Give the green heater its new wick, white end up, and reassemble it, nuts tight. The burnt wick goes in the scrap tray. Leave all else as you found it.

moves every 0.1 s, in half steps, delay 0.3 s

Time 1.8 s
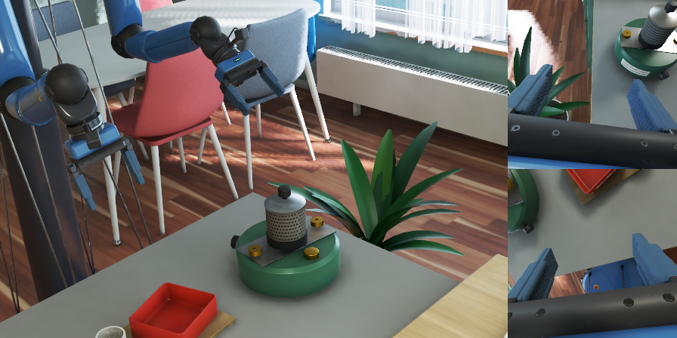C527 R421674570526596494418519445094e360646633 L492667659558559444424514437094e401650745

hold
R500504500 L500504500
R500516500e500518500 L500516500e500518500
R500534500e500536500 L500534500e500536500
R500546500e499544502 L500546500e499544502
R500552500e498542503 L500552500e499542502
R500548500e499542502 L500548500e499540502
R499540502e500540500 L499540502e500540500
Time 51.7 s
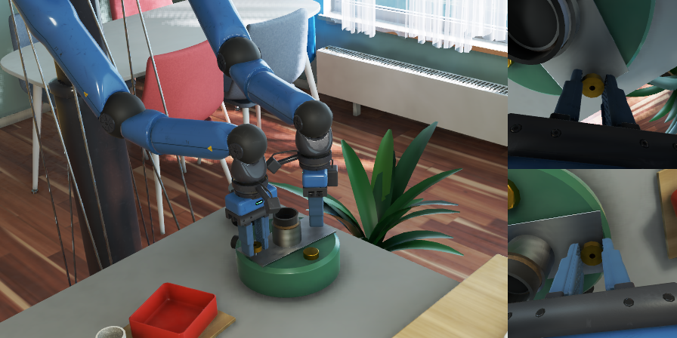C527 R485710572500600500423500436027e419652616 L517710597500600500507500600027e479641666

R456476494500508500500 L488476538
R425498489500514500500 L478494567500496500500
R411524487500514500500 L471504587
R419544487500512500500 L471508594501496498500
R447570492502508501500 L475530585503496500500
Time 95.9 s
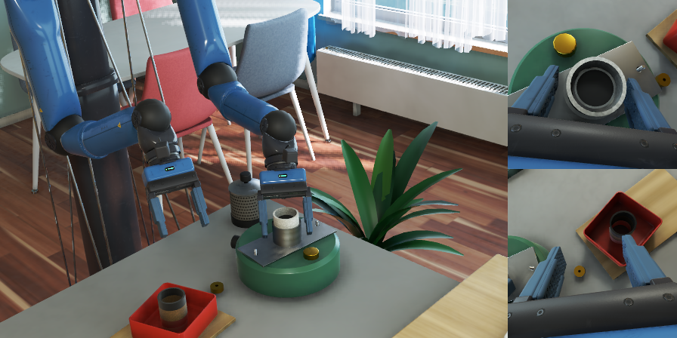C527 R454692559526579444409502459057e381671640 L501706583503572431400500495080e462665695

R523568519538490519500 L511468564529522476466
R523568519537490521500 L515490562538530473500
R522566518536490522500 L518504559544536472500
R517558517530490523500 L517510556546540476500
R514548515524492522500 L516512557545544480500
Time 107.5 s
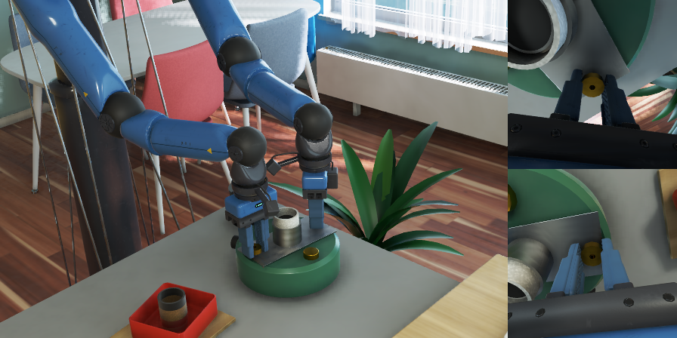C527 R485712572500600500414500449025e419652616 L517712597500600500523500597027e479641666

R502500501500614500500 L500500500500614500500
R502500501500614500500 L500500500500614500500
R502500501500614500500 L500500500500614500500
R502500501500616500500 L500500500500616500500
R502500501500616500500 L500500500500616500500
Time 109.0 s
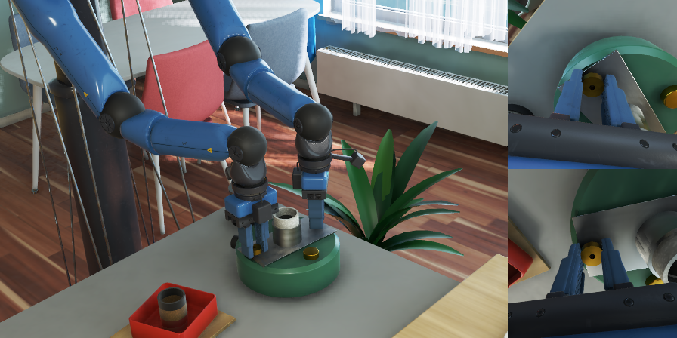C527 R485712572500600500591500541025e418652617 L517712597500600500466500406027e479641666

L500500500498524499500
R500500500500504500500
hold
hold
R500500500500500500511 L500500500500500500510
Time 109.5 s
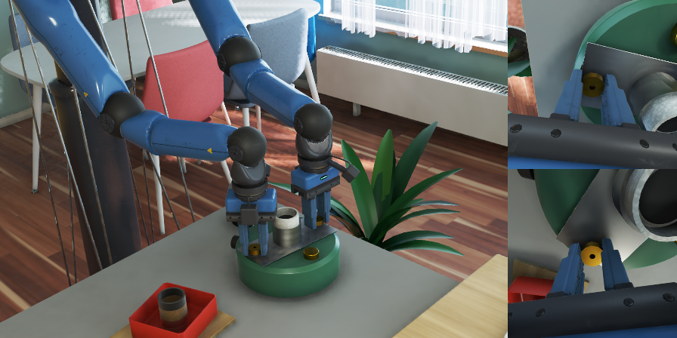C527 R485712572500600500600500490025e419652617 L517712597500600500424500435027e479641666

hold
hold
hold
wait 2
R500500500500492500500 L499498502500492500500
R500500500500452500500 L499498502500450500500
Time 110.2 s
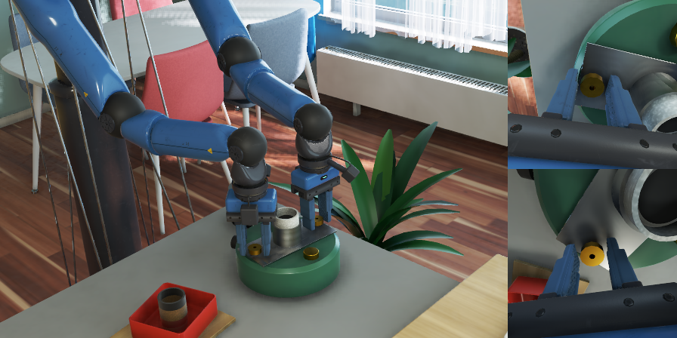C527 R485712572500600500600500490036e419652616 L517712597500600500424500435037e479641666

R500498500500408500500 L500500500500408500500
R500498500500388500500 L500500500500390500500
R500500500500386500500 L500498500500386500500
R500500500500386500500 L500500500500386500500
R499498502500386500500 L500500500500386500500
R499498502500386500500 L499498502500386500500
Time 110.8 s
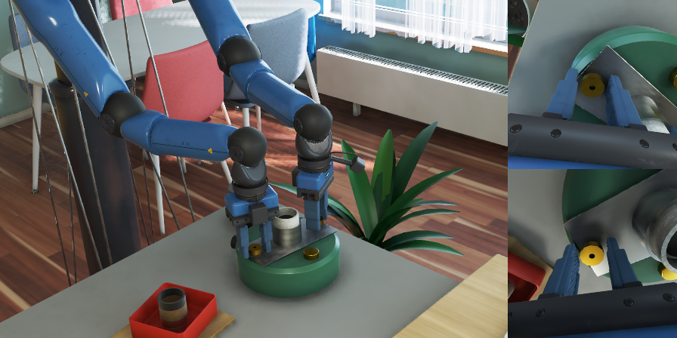C527 R485712572500600500583500556036e419652616 L517712597500600500483500401037e479641666

R500500500500386500500 L499498502500386500500
R500500500500384500500 L500500500500384500500
R500498500500384500500 L500500500499384502500
R500500500500386500500 L500500500499386502500
R500500500500386500500 L499500502502386501500
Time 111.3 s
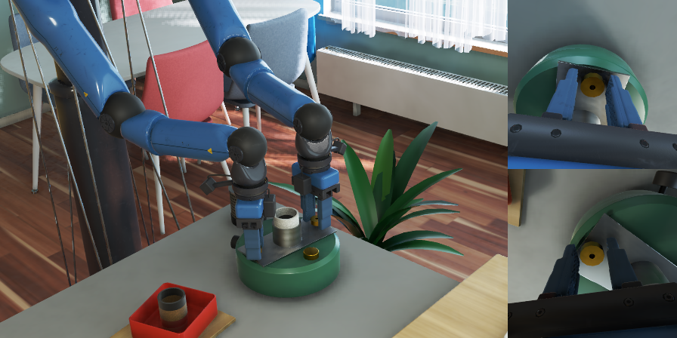C527 R485712572500600500489500599036e419652616 L517712597500600500579500439037e479641666

R499500502500386500500 L500498500500386500500
R499498502498386499500 L500498500500386500500
R500498500498386499500 L499500502500386500500
R500500500500386500500 L500498500500386500500
R500500500500386500500 L498500499500386500500
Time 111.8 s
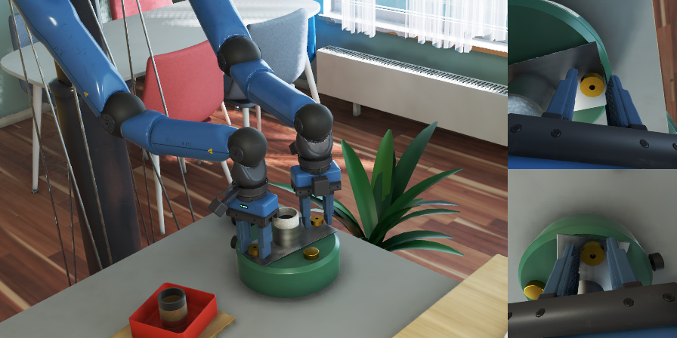C527 R485712572500600500407500536036e418652617 L517712597500600500591500542037e479641666

R500500500500392500464 L500500500500392500463
R500498500500432500500 L499500502500432500500
hold
hold
hold
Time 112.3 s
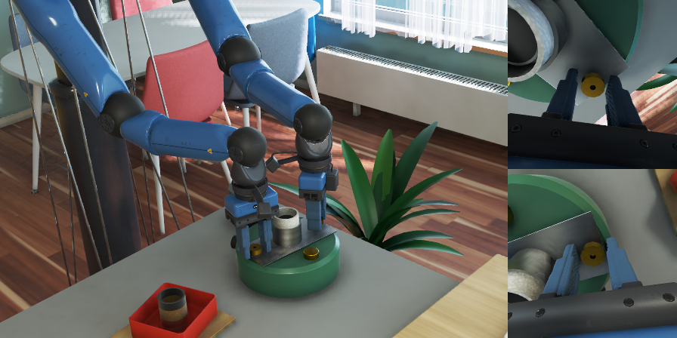C527 R485712572500600500420500439036e419652616 L517712597500600500511500599037e479641666

hold
R499500502500508500500 L500498500500508500500
R499500502500548500500 L500498500500548500500
R499500502500592500500 L500498500500592500500
R500500503500610500500 L500498500500610500500
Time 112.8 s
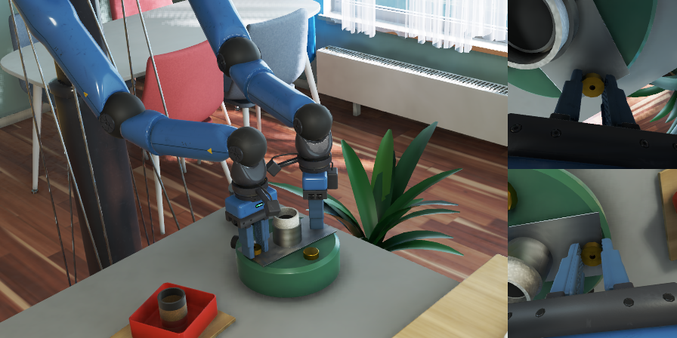C527 R485712571500600500422500437025e418652616 L517712597500600500508500600027e479641666

R500500503500614500500 L500498500500614500500
R500500503500616500500 L500498500500616500500
R502500501500614500500 L500498500500614500500
R502500501501614498500 L500498500500614500500
R502500501501614498500 L500498500500614500500
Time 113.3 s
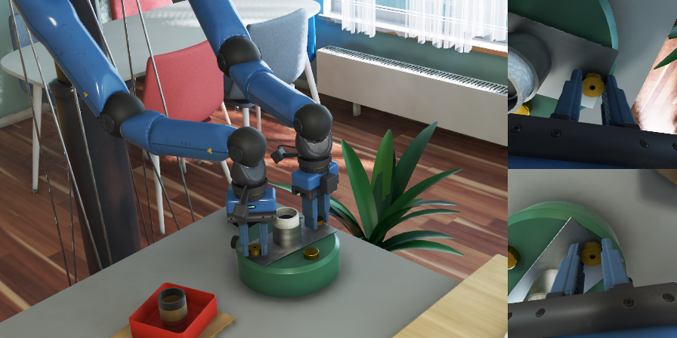C527 R485712571500600500402500522025e418652617 L517712597500600500583500556027e479641666

R502500501500614500500 L500498500500614500500
R502500501500614500500 L500498500500616500500
R502500501500614500500 L500498500500616500500
R502500501500616500500 L500498500500614500500
R502500501501616498500 L500498500500614500500
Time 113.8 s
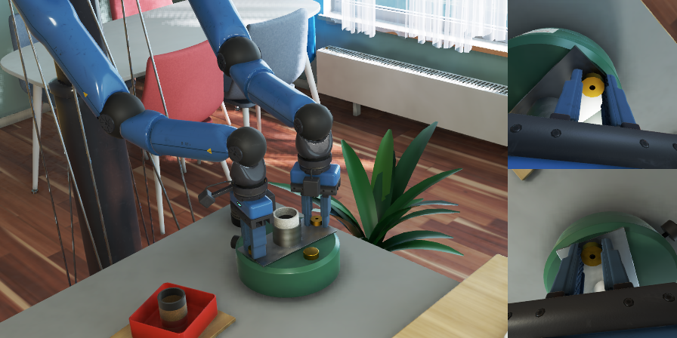C527 R485712572500600500474500596025e418652617 L517712597500600500588500452027e479641666

R503500500501614498500 L500498500500614500500
R503500500500614500500 L500500500500614500500
R503500500500614500500 L500500500500614500500
R503500500500614500500 L500498500500616500500
R501500498500606500500 L500498500500608500500
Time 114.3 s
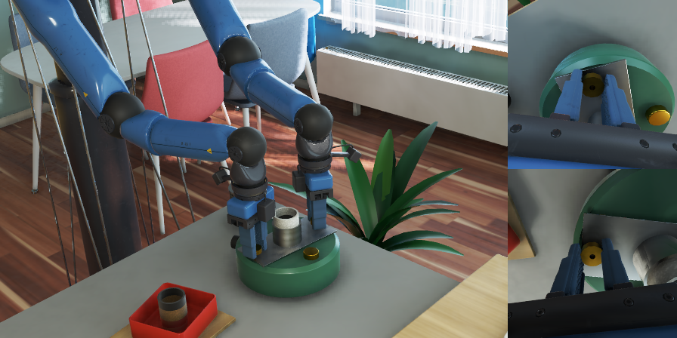C527 R485712572500600500573500568025e419652617 L517712597500600500499500400027e479641666

R501500498500566500500 L500498500500566500500
R501500498500524500500 L500498500500522500500
hold
hold
hold
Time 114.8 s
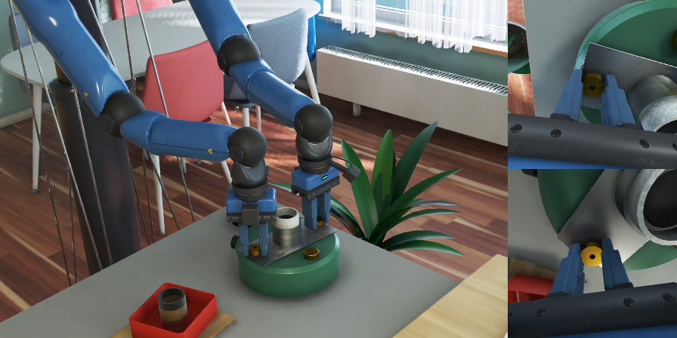C527 R485712572500600500600500491025e419652616 L517712597500600500425500434027e479641666

hold
hold
L500496500
hold
hold
R500500500500500500500
hold
hold
hold
R500500500500500500500
hold
hold
hold
R500500500500500500511 L500496500500500500510
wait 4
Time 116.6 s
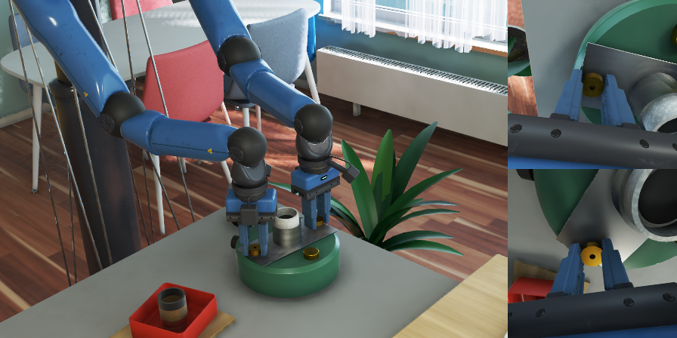C527 R485712572500600500599500490025e419652617 L517712597500600500424500434030e479641666

L499502502
R499498502500488500500 L499502502500490500500
R500498500498448499500 L499500502500450500500
R500500500498410499500 L500498500500410500500
R500500500500392500500 L500500500500392500500
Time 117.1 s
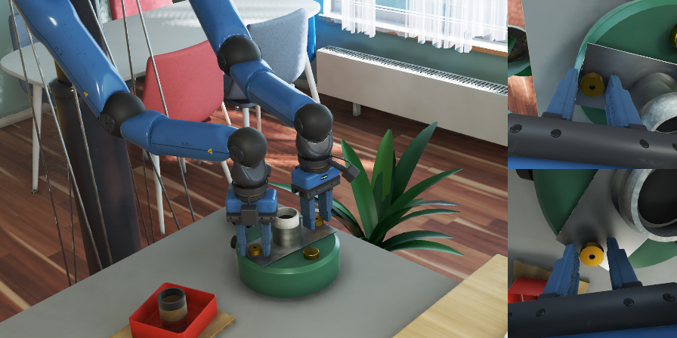C527 R485712572500600500600500493036e419652616 L517712597500600500427500432037e479641666

R500500500500386500500 L500500500500386500500
R500498500500386500500 L499500502500386500500
R500500500500386500500 L499498502500386500500
R500498500500384500500 L500498500500386500500
R500498500500384500500 L500500500500384500500
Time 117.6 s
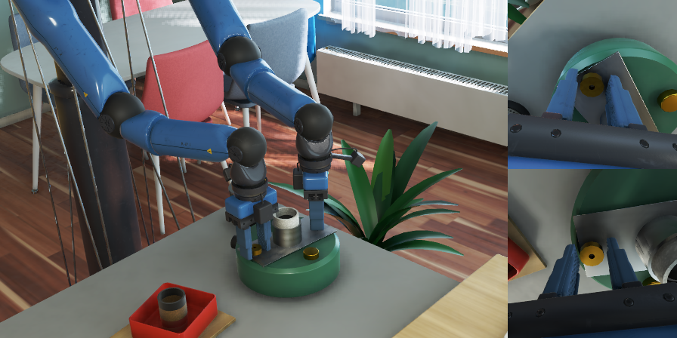C527 R485712572500600500561500579036e418652617 L517712597500600500515500401037e479641666

R500500500500386500500 L500500500500384500500
R500500500498386499500 L499500502500386500500
R500498500498386499500 L500498500500386500500
R499500502499386502500 L500498500500386500500
R499500502499386502500 L500498500500386500500
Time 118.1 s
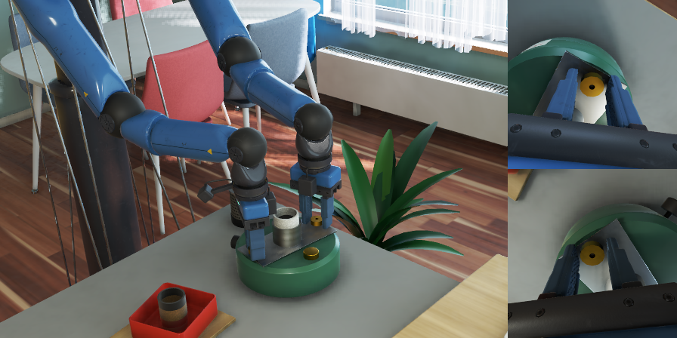C527 R485712572501600500458500591036e418652616 L517712597500600500595500468037e479641666

R500500500500386500500 L499500502500386500500
R500498500500384500500 L499500502499386502500
R500498500500384500500 L500500500499386502500
R499500502500386500500 L500498500500384500500
R500500500500394500464 L500498500500392500463
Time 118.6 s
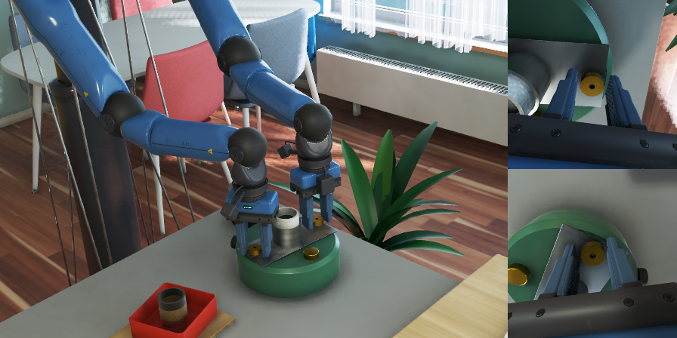C527 R485712572500600500400500504036e419652616 L517712597500600500572500569037e479641666

R500500500498434499500 L500500500500434500500
R500498500500478497500 L500500500500478500500
R499498502500496500500
hold
hold
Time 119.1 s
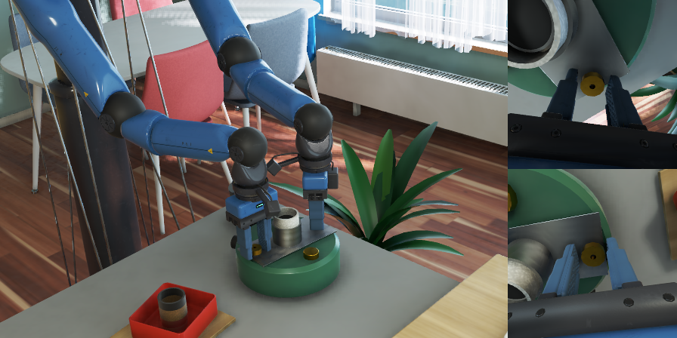C527 R485712572500600500423500437026e418652617 L517712597500600500507500600035e479641666

R500498500500508500500 L498500499500508500500
R500498500500550500500 L498500499500548500500
R500498500500592500500 L500500500500592500500
R502498501500610500500 L500500500500612500500
R502498501500614500500 L499500502500614500500
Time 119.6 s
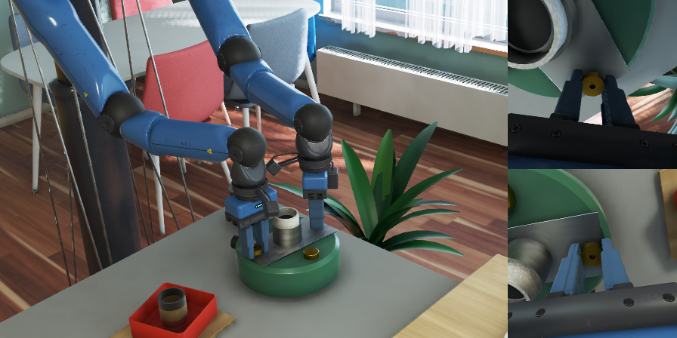C527 R485712572500600500414500449025e418652617 L517712597500600500522500597027e479641666

R502498501501614498500 L499500502500614500500
R502498501501616498500 L499500502500614500500
R502498501501616498500 L499500502500614500500
R502498501500614500500 L500500500500614500500
R502498501500614500500 L500500500500616500500
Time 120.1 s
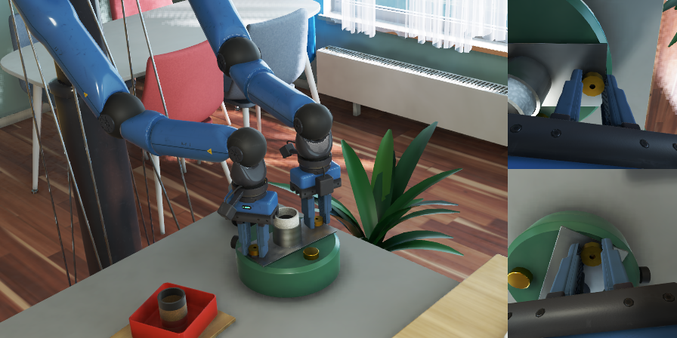C527 R485712572500600500414500552025e418652617 L517712597500600500596500527027e479641666

R502498501501614498500 L500500500500616500500
R502498501501614498500 L500500500500614500500
R502498501500614500500 L500500500500614500500
R502498501500616500500 L500500500500616500500
R502498501500616500500 L500500500500614500500
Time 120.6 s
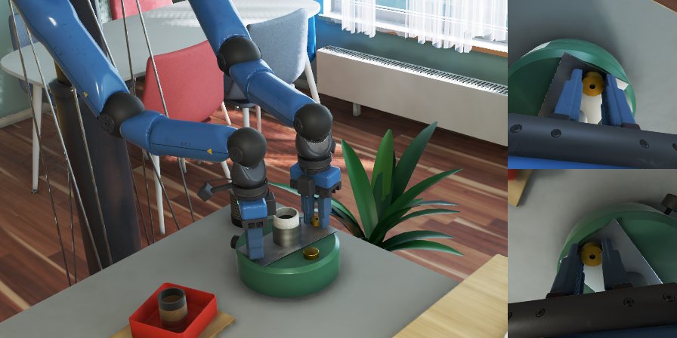C527 R485712572500600500506500600025e418652617 L517712597500600500568500427027e479641666

R502498501500614500500 L500500500500614500500
R502498501500614500500 L500500500500616500500
R502498501500614500500 L500500500500614500500
R500498500500606500500 L500500500500606500500
R500498500500568500500 L500500500500566500500
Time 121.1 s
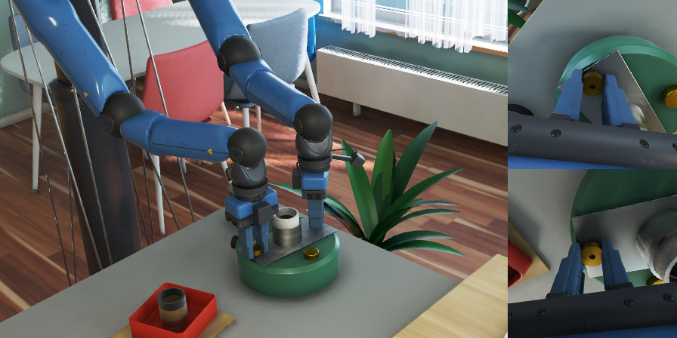C527 R485712572500600500591500541025e419652616 L517712597500600500466500406027e479641666

L500500500500524500500
hold
hold
R500498500500500500511 L500500500500500500510
hold
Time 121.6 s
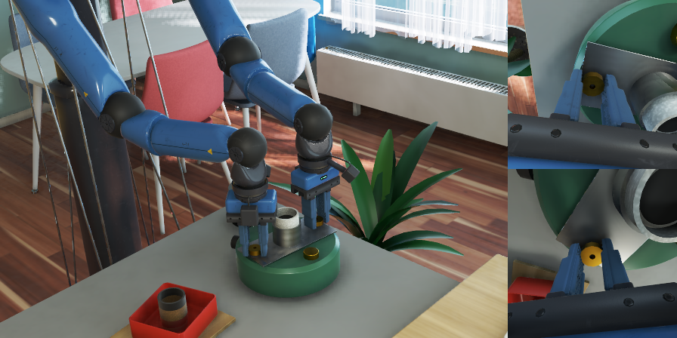C527 R485712572500600500600500490025e419652616 L517712597500600500424500435027e479641666

hold
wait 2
R500500500 L500498500
R500500500500492500500 L500498500500492500500
R499500502500452500500 L500498500500452500500
R499500502500408500500 L500500500500408500500
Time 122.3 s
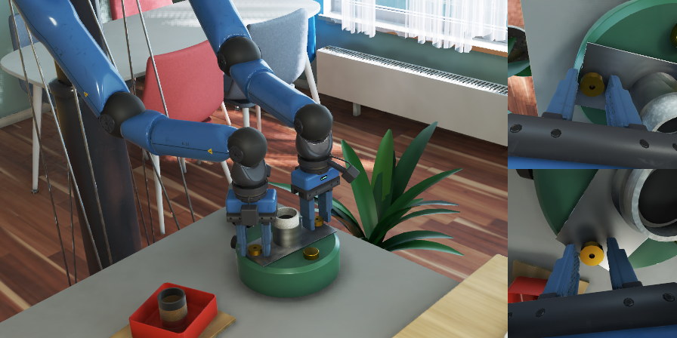C527 R485712572500600500600500490036e419652616 L517712597500600500424500435037e479641666

R500500500500388500500 L500500500500388500500
R500500500500386500500 L500498500500386500500
R500498500500386500500 L499498502500386500500
R500498500500386500500 L499500502500386500500
R500500500500386500500 L500500500500386500500
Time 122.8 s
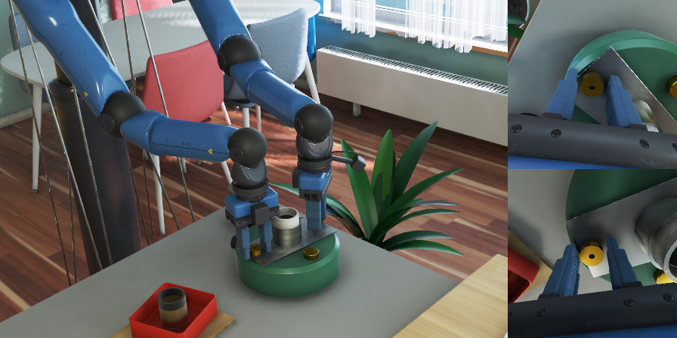C527 R485712572500600500577500564036e419652616 L517712597500600500494500400037e479641666

R499500502500386500500 L500500500500384500500
R499498502500386500500 L499500502500384500500
R500498500500384500500 L499500502502386501500
R500500500500384500500 L500498500502386501500
R500500500500386500500 L500498500500386500500
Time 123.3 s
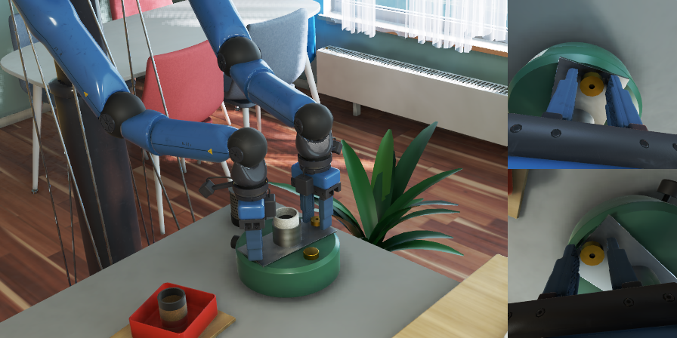C527 R485712572500600500479500598036e419652616 L517712597500600500586500449037e479641666

R500500500498386499500 L500500500500386500500
R500498500498386499500 L500500500500386500500
R499500502500386500500 L500498500500386500500
R499500502500386500500 L499498502500386500500
R500498500500386500500 L499500502500384500500
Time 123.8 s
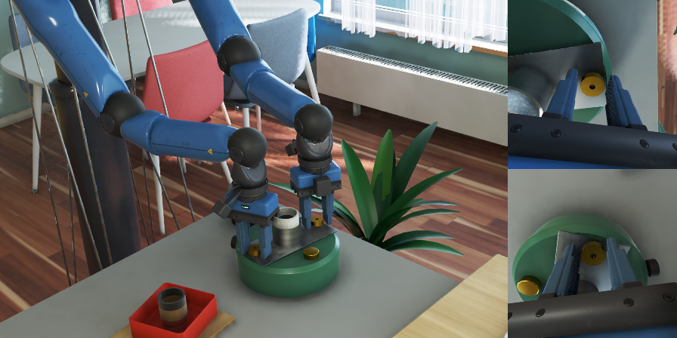C527 R485712572500600500403500526036e418652617 L517712597500600500585500552037e479641666

R500498500500394500464 L500500500500392500463
R500500500500434500500 L500500500500434500500
R500500500500476500500 L500498500500478500500
hold
hold
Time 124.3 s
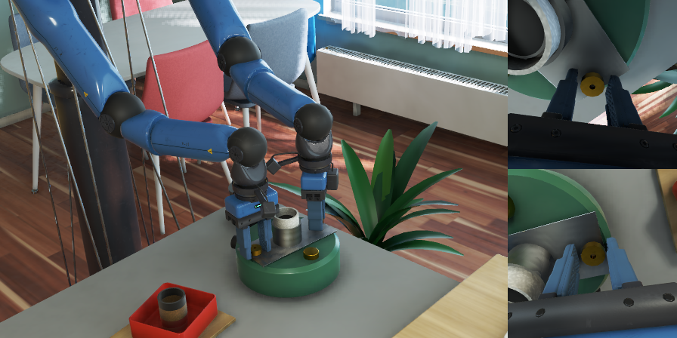C527 R485712572500600500422500438036e419652616 L517712597500600500509500600037e479641666

hold
R500498500500508500500 L500500500500508500500
R500498500500548500500 L500500500500548500500
R500498500500592500500 L500500500500592500500
R502498501500612500500 L500500500500612500500
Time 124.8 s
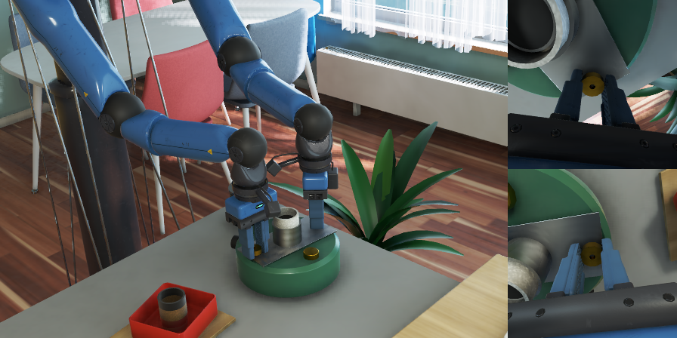C527 R485712572500600500422500438025e419652616 L517712597500600500510500600027e479641666

R502498501500614500500 L500500500500614500500
R502498501500614500500 L500500500500614500500
R502498501500614500500 L500500500499614502500
R502498501500616500500 L500500500499614502500
R502498501500616500500 L500500500500616500500
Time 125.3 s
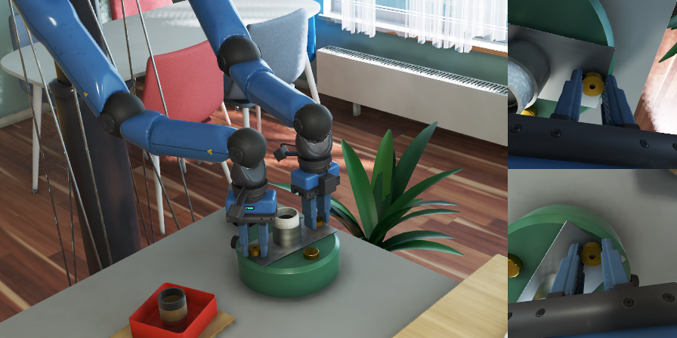C527 R485712572500600500405500532025e419652616 L517712597500600500588500547027e479641666

R502498501500614500500 L500500500500616500500
R502498501500614500500 L500500500500614500500
R502498501500614500500 L500500500500614500500
R502498501500614500500 L500500500500614500500
R502498501500616500500 L500500500500616500500
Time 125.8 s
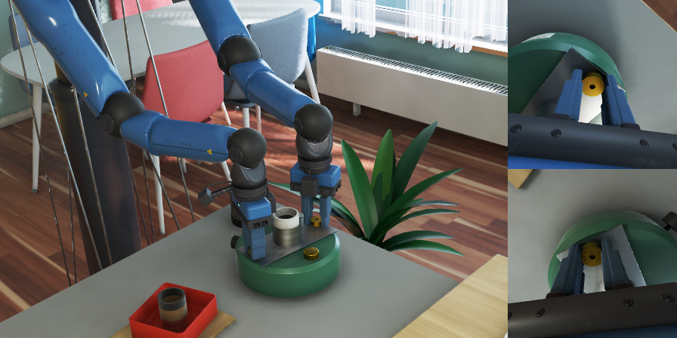C527 R485712572500600500484500599025e418652616 L517712597500600500582500443027e479641666

R502498501500616500500 L500500500500616500500
R502498501500614500500 L500500500500614500500
R502498501500614500500 L500500500499614502500
R502498501500614500500 L500500500499614502500
R500498500500606500500 L500500500500606500500
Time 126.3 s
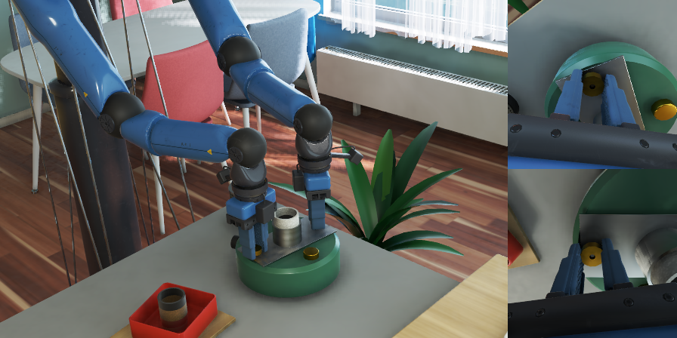C527 R485712572500600500580500559025e418652617 L517712597500600500487500401027e479641666

R500498500500566500500 L500500500498566499500
R500498500500524500500 L500500500498524499500
hold
hold
hold
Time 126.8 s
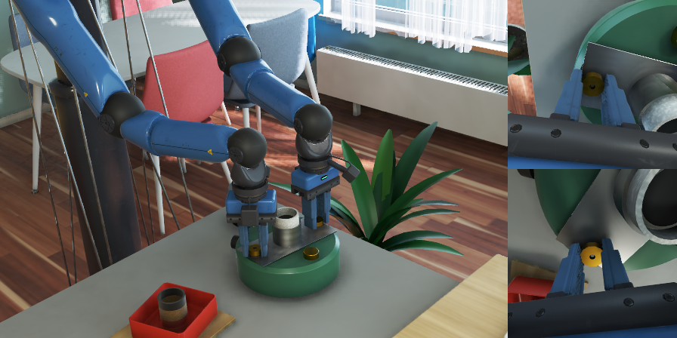C527 R485712572500600500600500490025e418652617 L517712597500600500424500435027e479641666

hold
R500498500500500500511 L500500500500500500510
hold
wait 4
R500500500500474500500 L500498500500474500500
R500500500500428500500 L500498500500428500500
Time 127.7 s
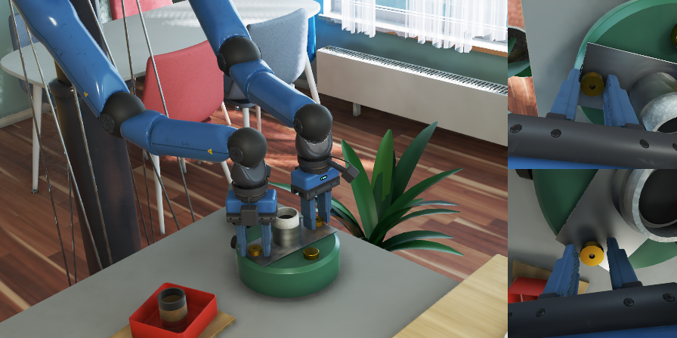C527 R485712572500600500600500490036e419652616 L517712597500600500424500435037e479641666

R500500500500396500500 L499500502500396500500
R499500502500386500500 L499500502500386500500
R499498502500384500500 L500500500500384500500
R500498500500386500500 L500498500500386500500
R500500500500386500500 L500498500500386500500
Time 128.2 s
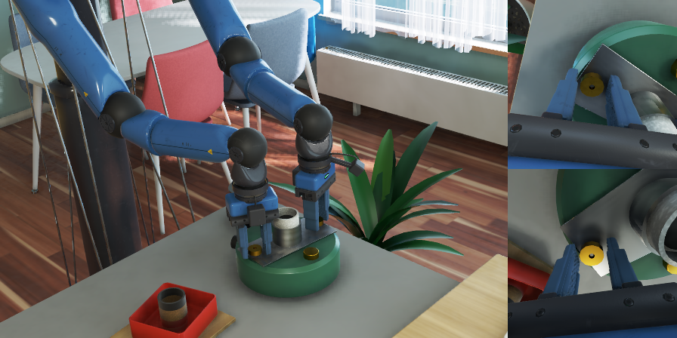C527 R485712571500600500589500546036e419652616 L517712597500600500472500404037e479641666

R500500500500386500500 L500500500500386500500
R499500502500386500500 L500500500500386500500
R500498500500386500500 L499498502500386500500
R500498500500384500500 L499498502500384500500
R500498500498384499500 L499500502500384500500
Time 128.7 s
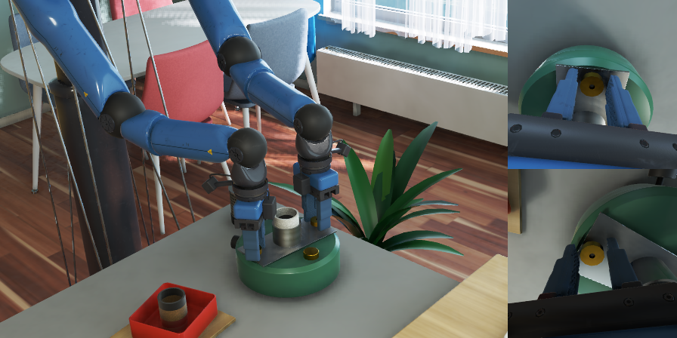C527 R485712572500600500500500600036e419652616 L517712597500600500572500431037e479641666

R499500502498386499500 L500500500500386500500
R499500502500386500500 L500500500499386502500
R500500500500386500500 L500498500499386502500
R500500500500386500500 L500498500500386500500
R500500500500386500500 L500500500500386500500
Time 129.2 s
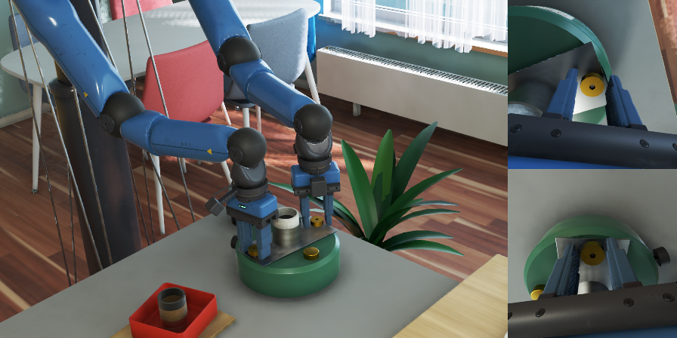C527 R485712572500600500411500546036e418652617 L517712597500600500595500532037e479641666

R500498500498386499500 L500500500500386500500
R500498500498412499464 L499500502500412500463
R499500502500458500500 L499498502500458500500
hold
hold
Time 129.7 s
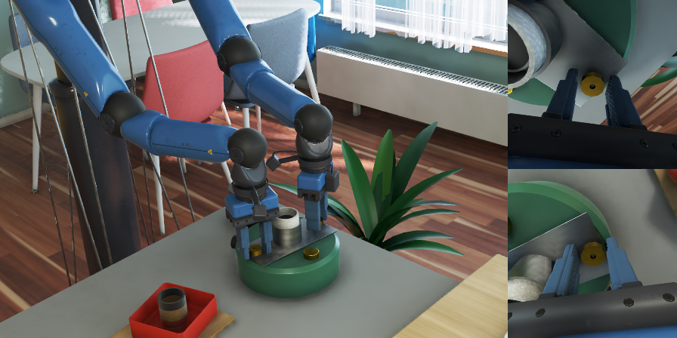C527 R485712572501600500417500445036e418652617 L517712597500600500518500598037e479641666

R500498500500500500500 L500500500
hold
R500498500500526500500 L500500500500526500500
R500498500500572500500 L500500500500572500500
R500498500500604500500 L500500500500604500500
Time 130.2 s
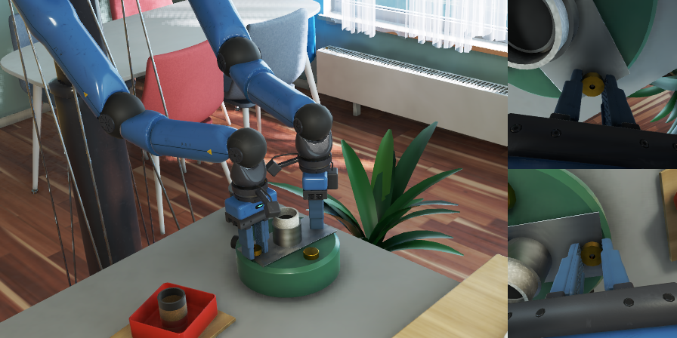C527 R485712572500600500423500436025e418652616 L517712597500600500507500600027e479641666

R500498500500614500500 L500500500500612500500
R502498501500616500500 L500500500500614500500
R502498501500614500500 L500500500500616500500
R500498500500614500500 L500500500500616500500
R500498500500616500500 L500500500500614500500
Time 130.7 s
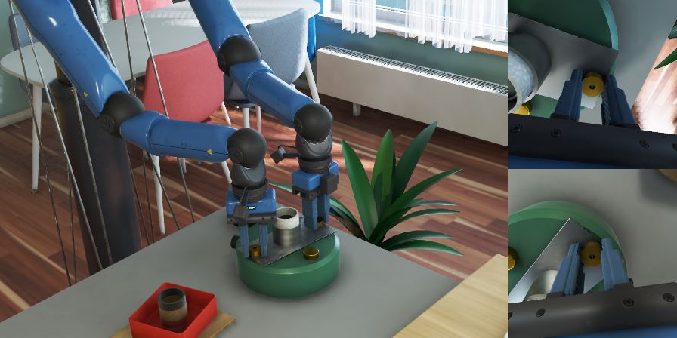C527 R485712572500600500402500522025e418652617 L517712597500600500583500556027e479641666

R500498500500614500500 L500500500500614500500
R500498500500614500500 L500500500500614500500
R500498500500614500500 L500500500500614500500
R500498500500614500500 L500500500500616500500
R500498500501614498500 L500500500500616500500
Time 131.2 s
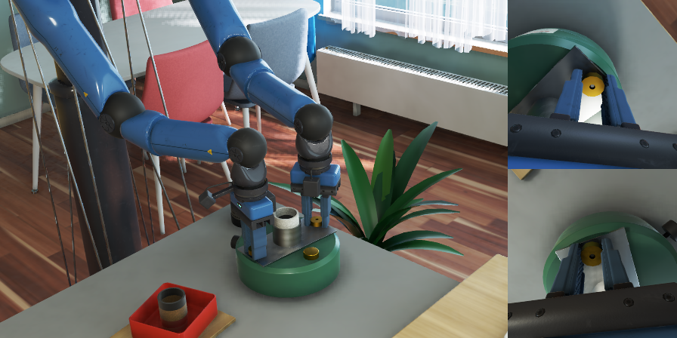C527 R485712572500600500474500596025e418652617 L517712597500600500588500453027e479641666

R500498500501616498500 L500500500500614500500
R500498500500616500500 L500500500500614500500
R502498501500614500500 L500500500500614500500
R502498501500614500500 L500500500500614500500
R500498500500616500500 L500500500500616500500
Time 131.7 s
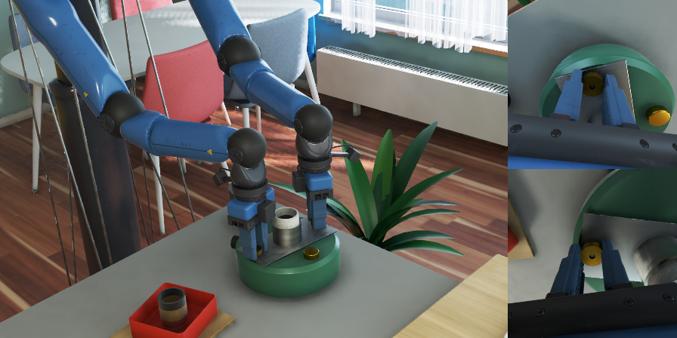C527 R485713572500600500574500568025e418652617 L517712597500600500498500400027e479641666

R500498500500590500500 L500500500500590500500
R500498500500542500500 L500500500500542500500
hold
hold
R502498501500500500511 L500500500500500500510
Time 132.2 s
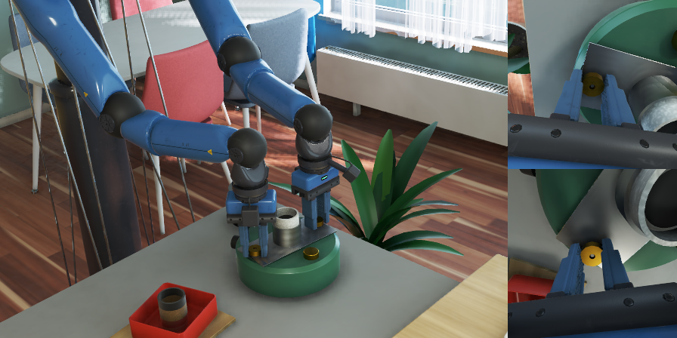C527 R485713572500600500600500491025e419652616 L517712597500600500425500434027e479641666

hold
hold
hold
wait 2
R497500500500492500500 L499498502500492500500
R497500500500450500500 L500498500500450500500
